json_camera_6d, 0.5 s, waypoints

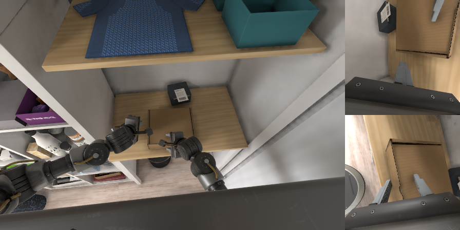R -18 134 812, -40 4 91, -5 -100 2, 60. L -153 38 768, 15 -23 96, -14 96 25, 0. Base. Head -6 57. Camera 824, 0 -53 -85
{"right": {"position": [-0.018, 0.134, 0.812], "rotation": [-0.914, 0.043, -0.404, -0.055, -0.998, 0.017], "gripper": 0.060}, "left": {"position": [-0.153, 0.038, 0.768], "rotation": [0.979, 0.172, -0.107, -0.141, 0.958, 0.251], "gripper": 0.000}, "base": [0.000, 0.000, 0.000], "head": [-0.100, 1.000]}

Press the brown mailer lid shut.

{"right": {"position": [-0.027, 0.137, 0.817], "rotation": [-0.915, 0.039, -0.401, -0.055, -0.998, 0.030], "gripper": 0.059}, "left": {"position": [-0.153, 0.038, 0.769], "rotation": [0.979, 0.172, -0.107, -0.141, 0.958, 0.250], "gripper": 0.000}, "base": [0.000, 0.000, 0.000], "head": [-0.103, 1.001]}
